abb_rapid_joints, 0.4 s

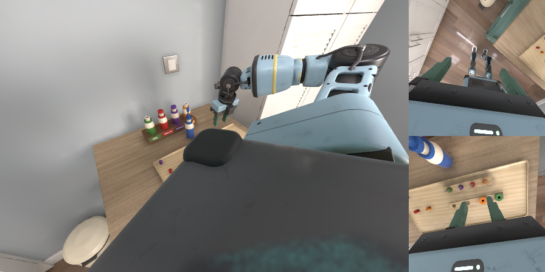R joints 64 112 -62 117 -89 66 34, 296 -576 1029, 17 -8 -98, -41 -91 1, 44. L joints 125 32 -68 110 120 -113 87, 340 132 1275, 0 0 -100, 0 -100 0, 110. Torso joints 490. Base. Head -60 42. Camera 90 -72 1421, 37 -65 -67, -87 -50 0
T_ROB_R: MoveAbsJ [64.1,111.7,-61.6,117.1,-88.6,66.3,34.4], vmax, fine, tool0;
T_ROB_R: g_MoveTo 43.8;
T_ROB_L: MoveAbsJ [125.1,32.5,-68.5,109.5,120.0,-112.9,86.9], vmax, fine, tool0;
T_ROB_L: g_MoveTo 110.0;
Set_torso [490.4];
Set_base [0.0,0.0,0.0];
Set_head [-60.1,41.9];

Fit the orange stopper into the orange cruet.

T_ROB_R: MoveAbsJ [61.0,113.2,-73.5,119.8,-95.3,52.0,37.0], vmax, fine, tool0;
T_ROB_L: MoveAbsJ [125.2,32.4,-68.5,109.5,120.0,-113.0,86.9], vmax, fine, tool0;
Set_base [-0.1,-0.2,0.0];
